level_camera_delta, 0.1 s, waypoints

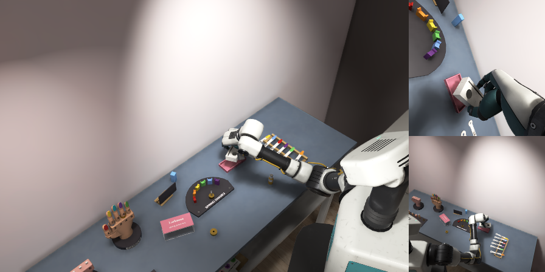R 87 1172 1084, 22 93 30, -91 9 39, 29, tips 14 16 124, 15 74 125, 6 45 63, -10 42 56, -22 42 51. Base. Camera 1262, -2 71 71, 100 4 0

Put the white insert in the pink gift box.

R500505510500520499485t502515498i502486497m500500500r500500500l501499501 B500500500
